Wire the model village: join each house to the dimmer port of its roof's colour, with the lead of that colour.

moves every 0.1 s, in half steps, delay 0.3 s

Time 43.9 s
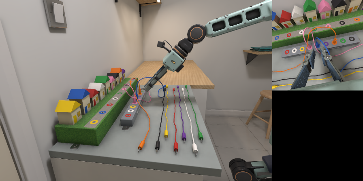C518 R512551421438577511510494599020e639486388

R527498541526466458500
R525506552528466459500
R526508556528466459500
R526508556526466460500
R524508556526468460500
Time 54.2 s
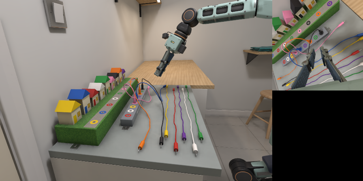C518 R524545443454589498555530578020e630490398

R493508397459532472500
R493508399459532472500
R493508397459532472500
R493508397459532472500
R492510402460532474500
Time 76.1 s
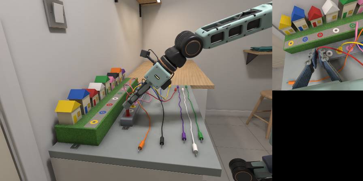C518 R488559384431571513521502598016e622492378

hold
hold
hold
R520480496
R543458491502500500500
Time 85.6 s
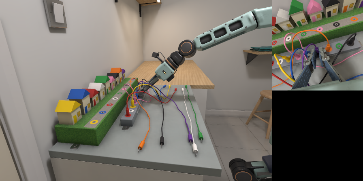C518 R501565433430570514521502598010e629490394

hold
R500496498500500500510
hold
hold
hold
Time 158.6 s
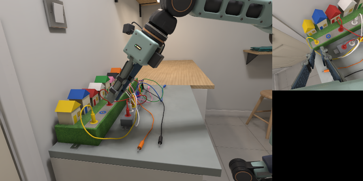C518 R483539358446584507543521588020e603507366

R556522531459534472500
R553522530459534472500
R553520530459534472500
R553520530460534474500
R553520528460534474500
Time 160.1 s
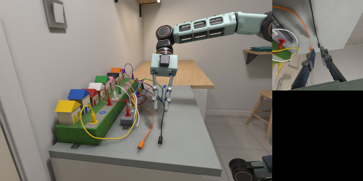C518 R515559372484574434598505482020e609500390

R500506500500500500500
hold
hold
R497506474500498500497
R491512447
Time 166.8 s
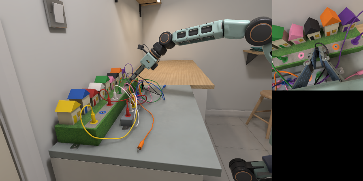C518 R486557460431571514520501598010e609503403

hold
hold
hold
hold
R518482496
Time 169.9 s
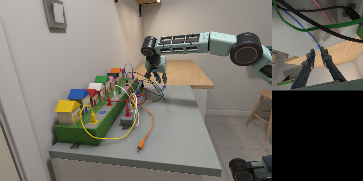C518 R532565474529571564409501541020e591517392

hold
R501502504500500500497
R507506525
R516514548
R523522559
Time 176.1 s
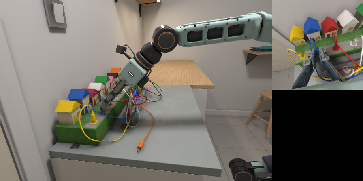C518 R469555377431571513520502598010e605505365

R502540500
R500534500
R500522500
R500510500
R500502500
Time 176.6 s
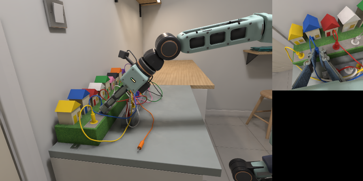C518 R469557377428568513520502598010e606504365

R500496500
R500494500
hold
hold
R500496500498500500510
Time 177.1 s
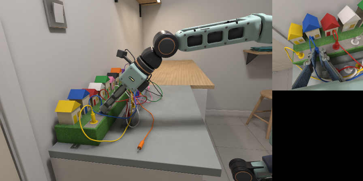C518 R469557377431571513520501598010e605505365

hold
hold
hold
hold
R500500500
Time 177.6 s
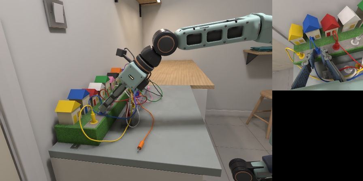C518 R469556377431571513520502598020e605505366

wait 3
R520480496
R541458491500502500500
R555440490489512494500
R555442490474522485500
R547448492465530479500
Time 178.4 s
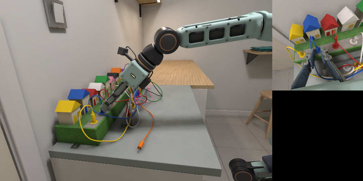C518 R473552376431571513521502598020e609502365

R538462494460534476500
R532480495458536474500
R532488495458536476500
R535502493458536476500
R539512490456536475500
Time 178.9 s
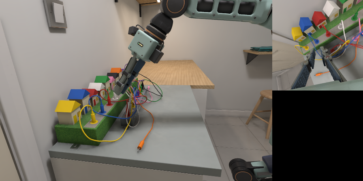C518 R486539374450586503552527581020e607503369

R539522490458536474500
R537526492458536476500
R539528490458536476500
R539526492458536476500
R532526489458534476500e505494515
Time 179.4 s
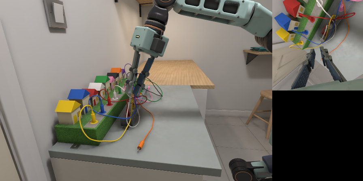C518 R495543371466593484579537548020e602506375

R525530491458534476500e503496514
R518534490458534476500
R512534491458534476500
R502540489458536476500
R494542491461534478500
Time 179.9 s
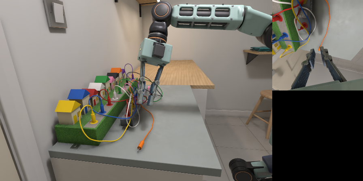C518 R504550369477587457596528504020e604503380

R492538491465530479500
R494532493472524483500
R494532493481516490500
R494530493491508494500
R495518495
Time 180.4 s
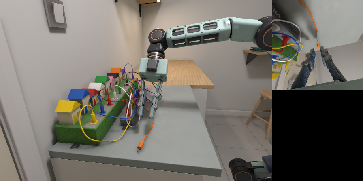C518 R503560366477573435595503470020e602505385

R498504500500502500500
hold
hold
R494506473500500502497
R487512448
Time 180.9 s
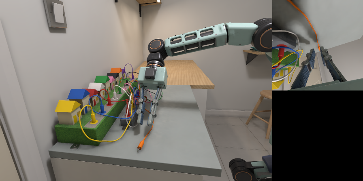C518 R502564365476570433594499466020e601505385

R484520436
R484524444
R490528461
R494528483
R499518496
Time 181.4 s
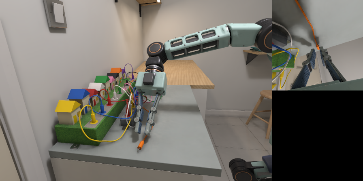C518 R499568353476570433594500466017e600506380

hold
hold
hold
R500500500500500500482
hold
hold
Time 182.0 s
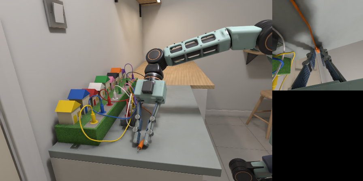C518 R498572351476570433594500466017e600507380

hold
hold
hold
R505490503505500497500
R513472512517498492500
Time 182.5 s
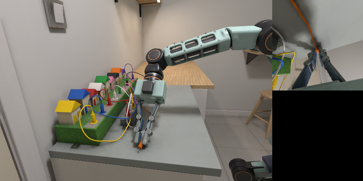C518 R498572351476570433594500466010e600507380

R523450520530494488500
R532434528541488483500
R539432539545482482500
R542444553546472486500
R544462564543464489500
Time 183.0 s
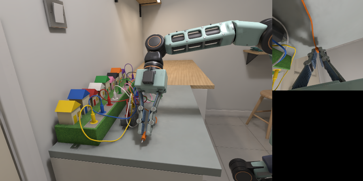C518 R504560356487587452596498472010e600507377

R548476572537458490500
R549482576533454491500
R547484578533452491500
R541486577535454491500
R537484578535452491500
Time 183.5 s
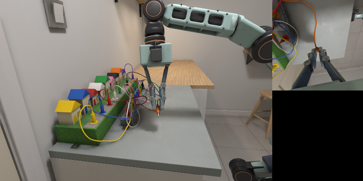C518 R515552372504598482600496503010e594513377

R534482577535452493500
R536482576535452493500e542466467
R536480576533452493500e554458464
R533482581533452493500e564454472
R523480589532452497500
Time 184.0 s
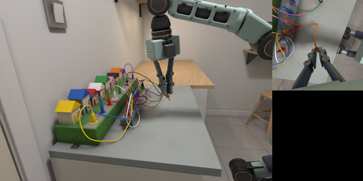C518 R525547393511598517589483542010e600508373

R506480599531450502500
R485482605526452505500
R463486608519456510500
R445488610513460514500
R436488605507464515500
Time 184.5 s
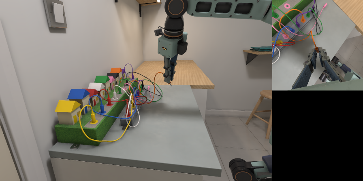C518 R529542418497589545564467569010e615496371

R431490598503468516500
R429492599504468518500
R427492599504468518500
R429490599502468518500
R429492599502470518500
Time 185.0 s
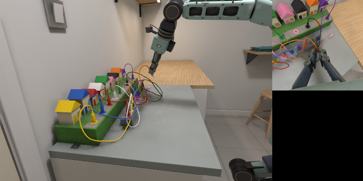C518 R512539446471584545543469585010e612497383

R429492601502470520500
R438506587494472522500
R453528567483480526500
R471542539475488528500
R487548515471494527500
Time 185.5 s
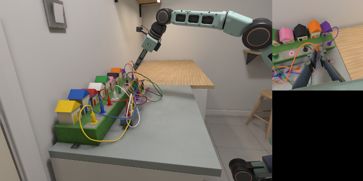C518 R493538471447578533523475594010e603507404

R496544503475498519500
R500540498484500510500
R500528498493500504500
hold
R500502500
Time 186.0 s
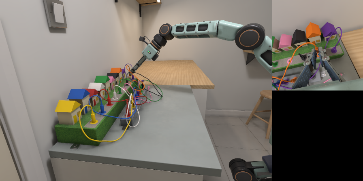C518 R490549476431571515520500598010e608507414

hold
R500502500
R500504500
R500510500
R500516500
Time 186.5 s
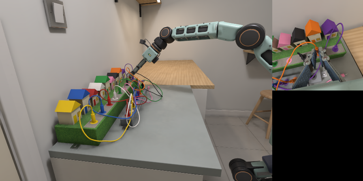C518 R489551476431571514520501598010e608507414

R500518500
R500518500
R500526500
R500536500
R500542500
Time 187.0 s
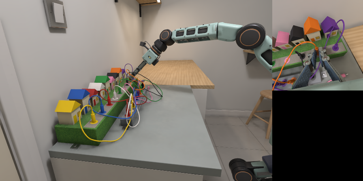C518 R490555476430570514520500598010e609506414

R502548500
R500542500
R500530500
R500516500
R500506500
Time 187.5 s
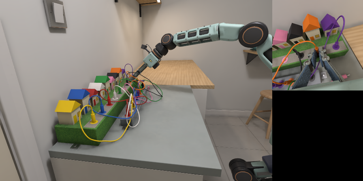C518 R490557476428568515521500598010e610505414

R498498500
R498496500
hold
R500496500
hold
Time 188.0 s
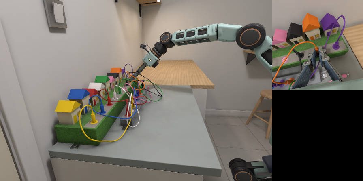C518 R489557476431571514520501598010e608507414

hold
R500496500500500500510
hold
hold
hold
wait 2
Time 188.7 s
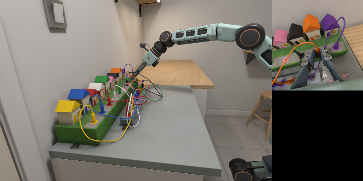C518 R489556476431571514520501598020e608507414

R518482496
R537462492502498500500
R553444489509490492500
R555442488514482481500
R545448492521474471500
R536464495526468466500
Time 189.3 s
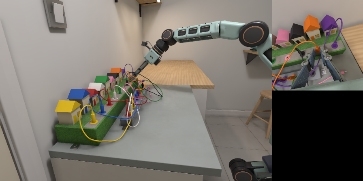C518 R497549475432572514517497598020e614502412

R530478496527466464500
R529484494528466466500
R530496496528466466500
R532506495527466464500
R534518495529466463500
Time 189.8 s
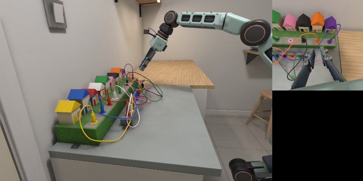C518 R506540473449585515488476596020e609506414

R534526497529466463500
R534528495527466464500
R530528498528466466500
R526526499528466466500
R518526500528466466500
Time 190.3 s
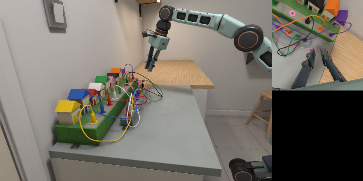C518 R515543472472593526449463578020e605508410

R509532504527466464500
R502530508528468466500
R492534510528468466500
R486532509528466466500e470520472
R480532512528466466500
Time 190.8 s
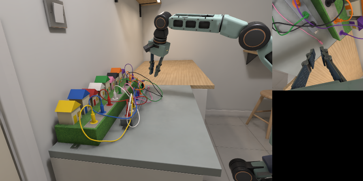C518 R520552473493588546414471542020e602507402

R478532513526468468500
R480528512523472473500
R484524510520478477500
R485522507513486485500
R485524507505492493500
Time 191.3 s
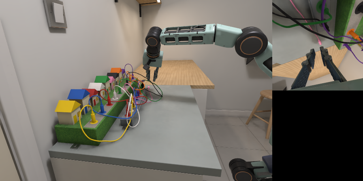C518 R516560476501577564401491511020e595513396

R491514506
hold
hold
hold
R501508514502508500497
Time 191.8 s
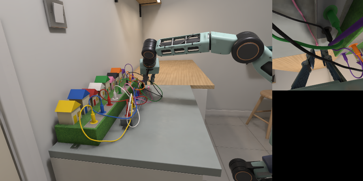C518 R513565478501571570400500501020e593515395

R499518527502514500500
R500530531500514500500
R501528524500510502500
R501524514
R499520506
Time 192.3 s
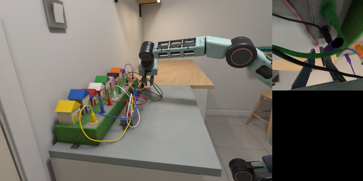C518 R513569483507571570401500510017e589521399

R500512502
hold
hold
R500500500500500500482
hold
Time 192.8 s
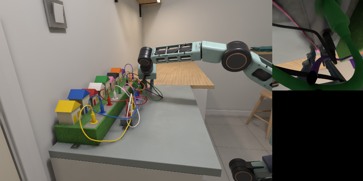C518 R513573484508571570401500511017e587523399

hold
hold
R500496498498500500500
R497476496491500508500
R494450493481500518500
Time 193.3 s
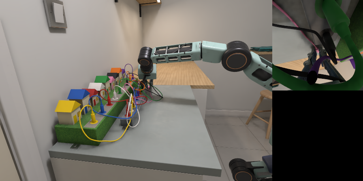C518 R513573484508571570401500511010e587523399

R496426482472500530500
R498418472465502540500
R505426456464506542500
R513444444464512544500
R519454435465514546500
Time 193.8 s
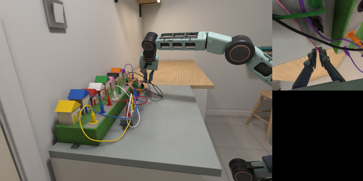C518 R512556479489585552404478515010e596515404

R522458432465516546500
R521462432466518544500
R513466434466518542500
R500468441468522542500
R485470450467526540500
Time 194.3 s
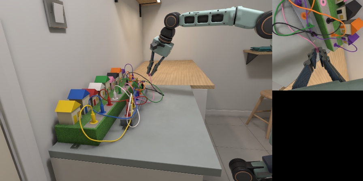C518 R516546463460586530422450538010e621494400

R467478458469530535500
R454484467469534535500
R441488472470538533500
R432490479471540529500
R425494483471540527500
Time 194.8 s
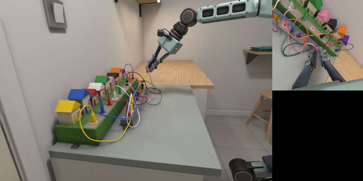C518 R511539450436574520457444571010e633489395

R423496484471542529500
R425496483471542529500
R431500484468540525500
R449518490464530516500
R468536492462520506500
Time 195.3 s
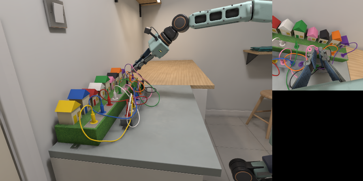C518 R489537445428563529507465593010e622492392

R485548499461510498500
R495550497464502493500
R502544502474500495500
R502536500487500497500
R502520500
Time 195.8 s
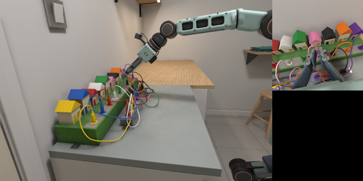C518 R483546443430569518521495598010e612499395

hold
R500500498
hold
hold
hold
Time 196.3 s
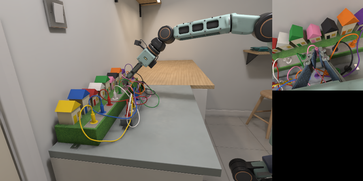C518 R483551443431571514521501598010e611500397

R500506502498500502500
R500512502495500503500
R500516502
R500518500
R500524500
R500530500
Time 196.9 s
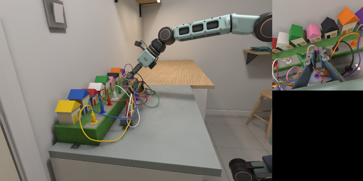C518 R483553443430570513521503598010e611499398

R500540500e493504495
R502544500
R502546500
hold
R500526500
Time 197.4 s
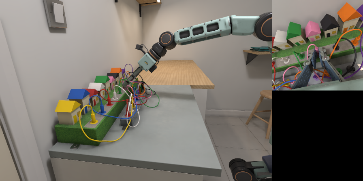C518 R483556443428568513521503598010e612499398

R500510500
R500502500
R500496500
hold
R500496500
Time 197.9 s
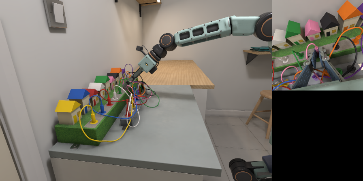C518 R483557443429570513521503598010e611500398

hold
hold
R500496500500500500510
hold
hold
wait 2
